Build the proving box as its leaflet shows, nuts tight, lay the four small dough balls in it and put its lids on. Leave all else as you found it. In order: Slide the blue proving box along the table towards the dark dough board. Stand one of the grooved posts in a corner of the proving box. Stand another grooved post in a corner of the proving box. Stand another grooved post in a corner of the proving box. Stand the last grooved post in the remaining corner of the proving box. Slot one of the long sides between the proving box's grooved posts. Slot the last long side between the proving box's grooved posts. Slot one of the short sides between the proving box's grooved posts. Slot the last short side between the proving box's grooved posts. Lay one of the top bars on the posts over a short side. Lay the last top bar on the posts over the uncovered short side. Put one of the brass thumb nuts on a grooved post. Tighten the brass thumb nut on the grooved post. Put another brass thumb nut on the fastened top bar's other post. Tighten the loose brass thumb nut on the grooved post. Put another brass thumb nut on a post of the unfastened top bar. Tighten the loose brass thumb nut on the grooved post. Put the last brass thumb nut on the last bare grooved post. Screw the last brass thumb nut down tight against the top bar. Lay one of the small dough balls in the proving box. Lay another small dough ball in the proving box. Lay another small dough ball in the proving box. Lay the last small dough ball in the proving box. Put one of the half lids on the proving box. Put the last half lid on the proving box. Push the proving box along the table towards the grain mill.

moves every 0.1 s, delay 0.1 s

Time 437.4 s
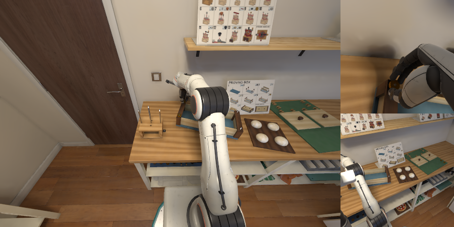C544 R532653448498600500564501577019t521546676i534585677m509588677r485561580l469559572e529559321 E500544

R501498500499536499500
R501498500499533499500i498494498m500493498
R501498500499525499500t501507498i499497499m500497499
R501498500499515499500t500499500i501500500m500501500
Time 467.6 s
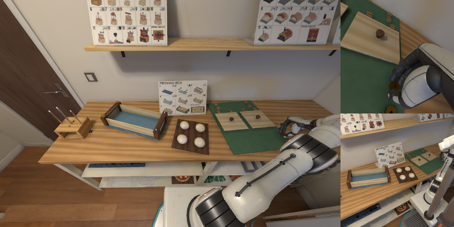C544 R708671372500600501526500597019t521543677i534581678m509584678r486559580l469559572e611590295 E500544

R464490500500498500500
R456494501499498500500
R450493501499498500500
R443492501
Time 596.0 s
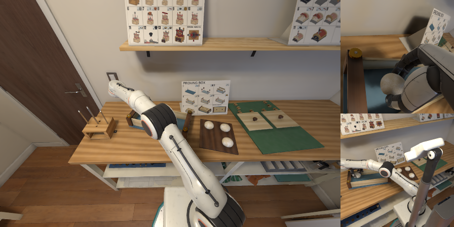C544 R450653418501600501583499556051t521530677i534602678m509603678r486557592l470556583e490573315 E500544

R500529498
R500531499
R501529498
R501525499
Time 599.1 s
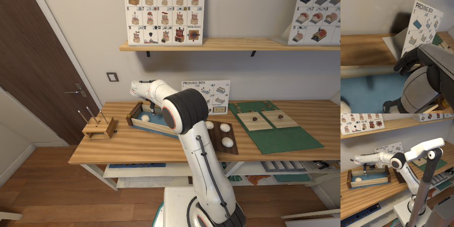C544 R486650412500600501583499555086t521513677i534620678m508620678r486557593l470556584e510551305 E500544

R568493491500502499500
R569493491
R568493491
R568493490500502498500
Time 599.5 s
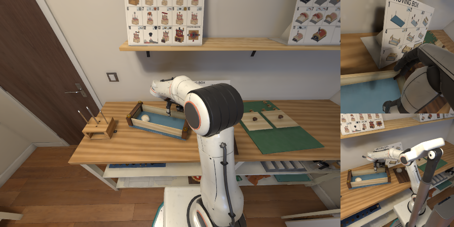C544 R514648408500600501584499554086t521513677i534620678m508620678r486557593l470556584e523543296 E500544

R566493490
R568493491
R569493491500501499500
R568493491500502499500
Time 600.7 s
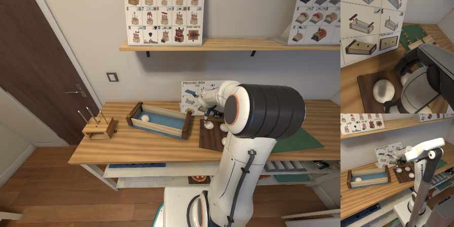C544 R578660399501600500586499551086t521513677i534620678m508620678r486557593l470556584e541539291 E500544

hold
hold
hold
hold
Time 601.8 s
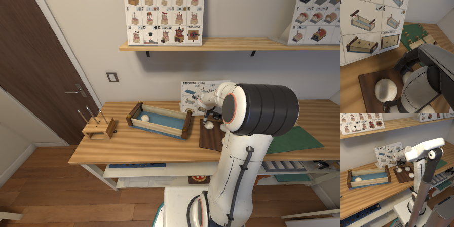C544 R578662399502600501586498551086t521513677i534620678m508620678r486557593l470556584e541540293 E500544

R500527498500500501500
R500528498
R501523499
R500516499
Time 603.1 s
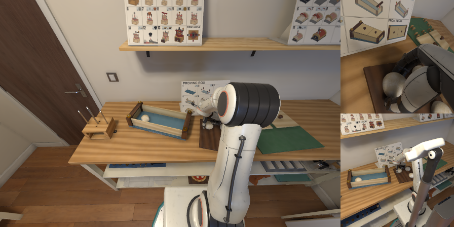C544 R578677399501600501586499551065t521523677i534608678m509608679r486557593l470556584e542544301 E500544

Rt500503500i500497500
Rt500502500i500499500
Rt500510499i500496500m500494499r500500498l500500498
Rt501517498i499492499m500491498r500500496l501500496
Rt501518497i499491499m500490498r500500496l501501496
Ri499492499m500491498r500500496l501501496
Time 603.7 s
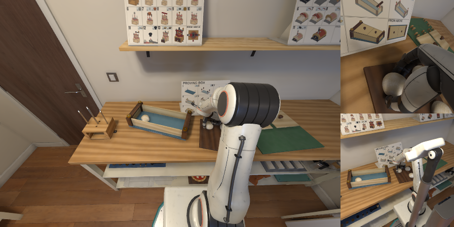C544 R578677399501600501586499551054t521529676i534605678m509604678r486557591l470556582e542544301 E500544

Rt500508499r500500496l501501497
Rt500504500i500497500m500496500r500501496l500501497
Rt500502500r500501496l500501497
Rt500502500r499501496l500501497
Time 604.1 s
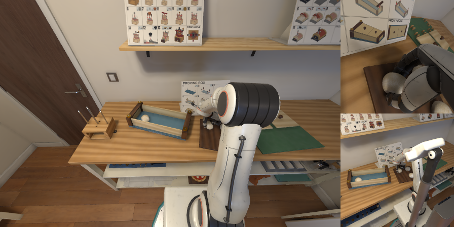C544 R578677399501600501586499551046t522533676i533601678m509600677r486558586l470557577e542544301 E500544

R500496499t500502500i500498500r499502498l500500499
R500485498t500502500m500497500r499501502l500499502
R500471498t500502500r500500504l501498504
R500456499r500499504l501499504
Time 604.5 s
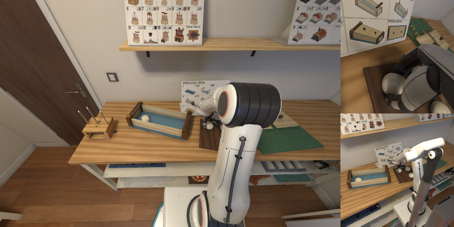C544 R578675399501600501586499551049t522530677i534601678m509600678r486559584l469558576e542543299 E500544

R498446500m500498499r500499504l501499503
R488443501500500500500l501499503
R474448502r500500503
R455466503r500500502
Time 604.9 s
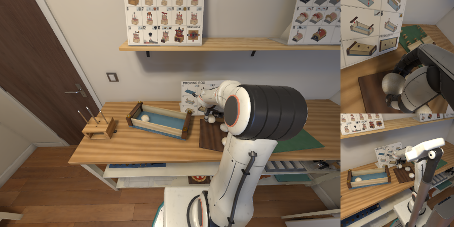C544 R576654399501600502586498551049t521530677i534601678m509599678r486558589l470556581e540538288 E500544

R440483505499499500500l500500501
R432496506499498501500i500499500
R430499506499498501500r500500501l500500501
R429500506t500503500
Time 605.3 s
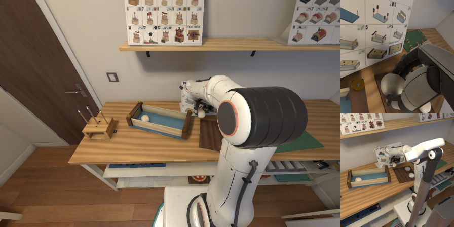C544 R553645402502600502586497551049t521530677i534601678m509599678r486558591l470556582e535537286 E500544

R429501506499498501500
R429501506
R430501506500498502500
R430501506500498502500t500503499
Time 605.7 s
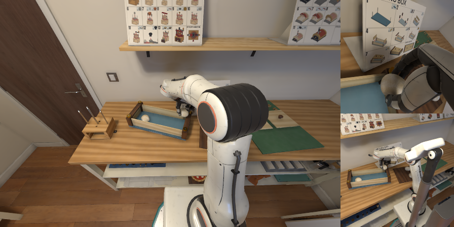C544 R523645405503600501585497553049t521530677i534601678m509599678r486558591l469555583e526540292 E500544

R430500506499498501500
R429500506r500499501
R431501505500498502500
R436504505500498502500
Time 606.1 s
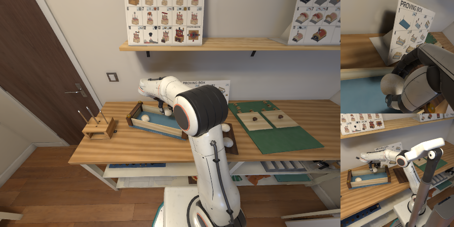C544 R493645409503600500584498555049t522530677i534601678m509599678r486558592l469555583e514547300 E500544

R444506504
R464513503
R485517501
R497512500
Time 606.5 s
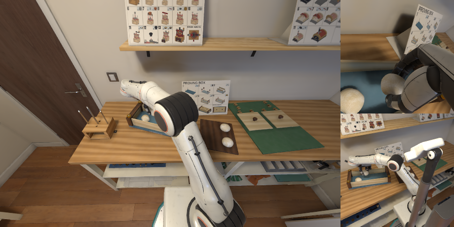C544 R470649411502600500583498556049t522530677i534601678m509599678r486557592l469555583e503556307 E500544

hold
hold
hold
hold
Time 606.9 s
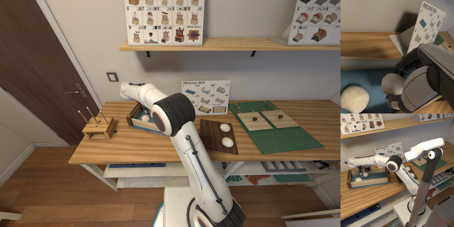C544 R469652411501600500583499556049t522530677i534601678m509599678r486557592l469555583e502557308 E500544

R501499499
R502499499
hold
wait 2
R501508499500499500500
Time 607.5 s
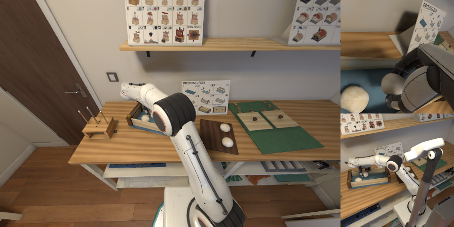C544 R469652411501600500583499556049t522530677i534601678m509599678r486557592l469555583e502557308 E500544

R501519499
R501529499
R501532499
R501531498
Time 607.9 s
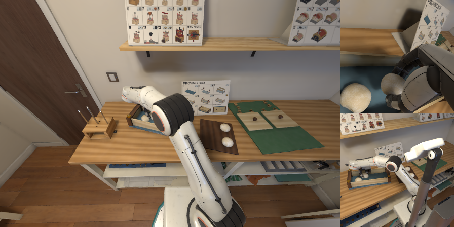C544 R469660411501600500582499557049t522530677i534601678m509599678r486557592l469555583e501559309 E500544

R501526499
R501519499
R501513499
R501505499
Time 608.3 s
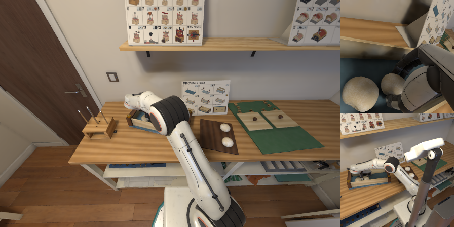C544 R469672411501600500582499557049t522530677i534601678m509599678r486557592l469555583e498563312 E500544

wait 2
R501499499
Rt500499500i500502500m500502500l501500501
Rt500495500i500507500m500508500r500500501
Rt500491500i500511500m500512500l500500501
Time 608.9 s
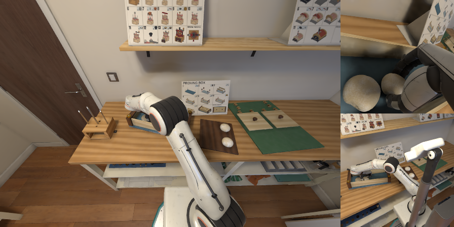C544 R469674411501600500582499557050t522530677i534601678m509600678r486557592l470555583e498563313 E500544

Rr500500501l500500501
hold
hold
hold
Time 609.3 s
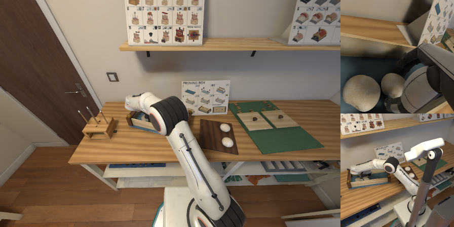C544 R469674411501600500582499557070t521521677i534612678m509612678r486557594l470555584e498563313 E500544

Rt500499500i500501500m500502500
R501497499t500496500i500504500m500504500
R501493499
R501483499
R502471499
R503457498
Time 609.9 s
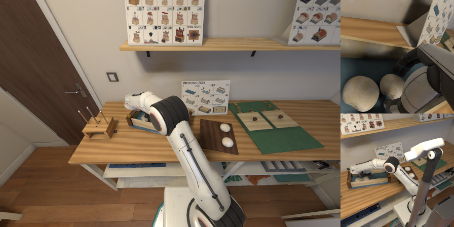C544 R469671411501600500582499557077t521517677i534615678m509615678r486557594l470555584e499562312 E500544

R508449498
R524453496500501500500
R543462495t500498500i500502500m500502500
R558478493t500496500i500505500m500505500
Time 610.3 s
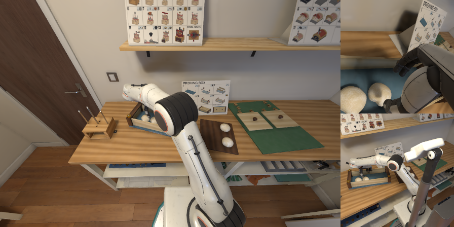C544 R473652411501600501582499557077t521517677i534616678m509616678r486557594l470555584e505554306 E500544

R565490492500501500500t500496500i500504500
R567496491
R569497491500501499500
R569497491500502499500
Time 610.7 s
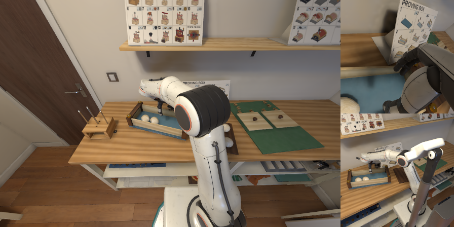C544 R499646407500600501583499556085t521513677i534620678m509620678r486557594l470555584e518544297 E500544

R569497491
R568497491
R569497491500501498500
R569497491500502498500
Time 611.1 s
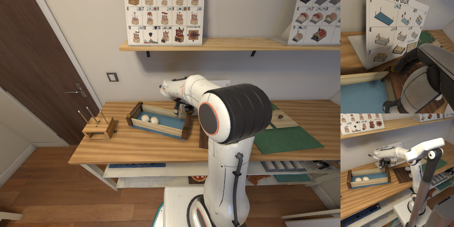C544 R528645403500600501584500555086t521513677i534620678m509620678r486557594l470555584e529539289 E500544

R567497492
R569497492500502499500
R568497492
R568497491
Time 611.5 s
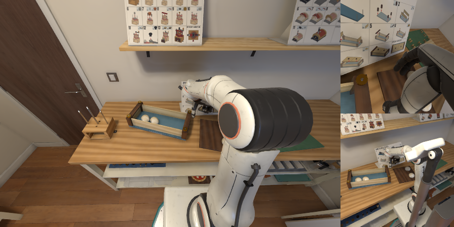C544 R558644400500600500585500553086t521513677i534620678m509620678r486557594l470555584e536536283 E500544

R568496491501501498500
R567497492501502498500
R567499492
R564506493
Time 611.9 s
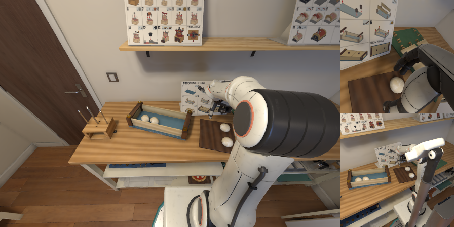C544 R587643396500600501585500552086t521513677i534620678m509620678r486557594l470555584e542536281 E500544

R556515494501502498500
R537530496
R517540498
R504538499
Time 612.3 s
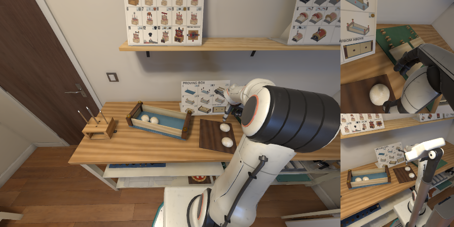C544 R610650393500600501586499551086t521513677i534620678m509620678r486557594l470555585e548538286 E500544

R500526500
R499514499500500499500
hold
hold
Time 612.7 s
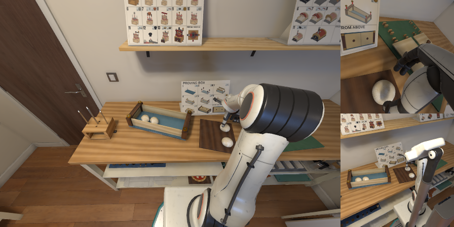C544 R611663392501600501586499551086t521513677i534620678m509620678r486557594l470555585e551540292 E500544

hold
hold
R499499500
hold
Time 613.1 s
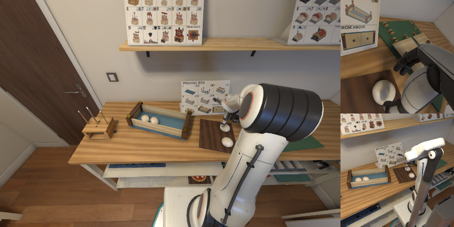C544 R611662392502600501586498551086t521513677i534620678m509620678r486557594l470555585e551540292 E500544

hold
hold
R495507498
R492516497
R494525497
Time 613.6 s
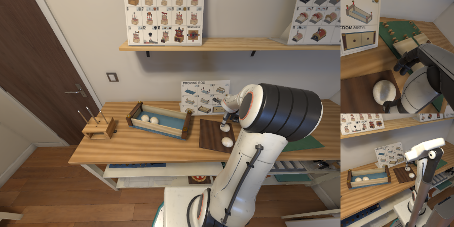C544 R610663393502600501586498551086t521513677i534620678m509620678r486557594l470555585e550541292 E500544

R498528498
R500525499501500501500
R500517500
R500508499
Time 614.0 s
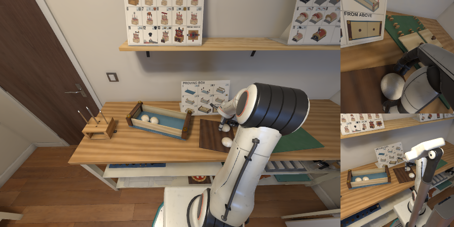C544 R609675392501600501586499551086t521513677i534620678m509620678r486557594l470555585e552543297 E500544

hold
hold
Rt500503500i500498500m500497500
Rt500509500i500492500m500491500
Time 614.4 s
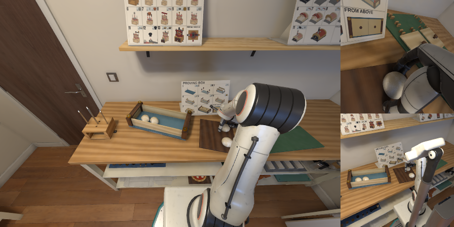C544 R609677392501600501586499551086t521513677i534620678m509620678r486557594l470555585e553544299 E500544

Rt500512500i500488500m500488500
Rt500511500i500488500m500488500
Rt500502500i500499500m500498500
Rt500508499i499496499m500495498r500501497l501501498
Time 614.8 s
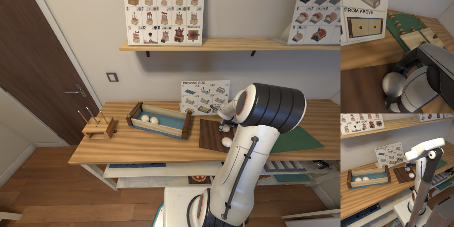C544 R609677392501600501586499551063t522524677i534608678m509609679r486557594l470555585e553544299 E500544

Rt501516498i499493499m500491498r500500496l501501496
Rt501518497i499491499m500490498r500500496
Rt501516497i500491499m500491498r500500496l501501496
Rt500511498m500492499r500500496l501501497
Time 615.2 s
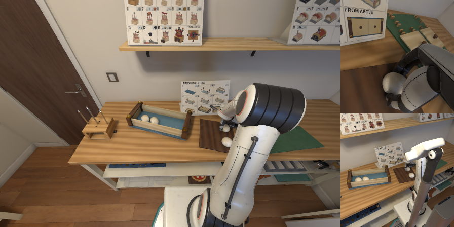C544 R609677392501600501586499551050t522533676i533604678m509604677r486557590l470556581e553544299 E500544

Rt500506499i500495499m500494499r500501496l501501497
Rt500503500i500497500m500496500r500501496l500501497
Rt500502500i500498500r500501496l500500497
R500497499t499500500i500499500m500498500r499501497l500501497
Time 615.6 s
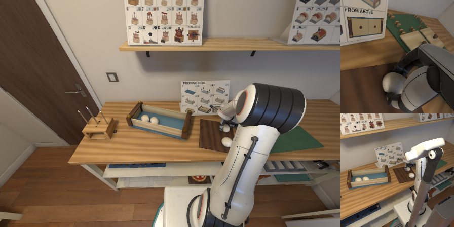C544 R609677392501600501586499551047t522533676i534601678m509602678r486558584l470558576e553544299 E500544

R500486499i500499500r499501500l500499500
R499473499t500501500r499500502l500499503
R493460500t500502500r500500504l501499504
R482455500t500502500i500499500r500500504l501499504
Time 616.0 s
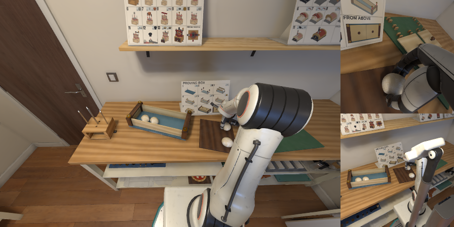C544 R608670392501600502586498550051t521530676i534602678m509602678r486558585l469557577e551542295 E500544

R464462502499499500500t500502500r500499504l501499503
R447473504m500498500r500499503l500499503
R438485505499499500500r500499503
R436489506
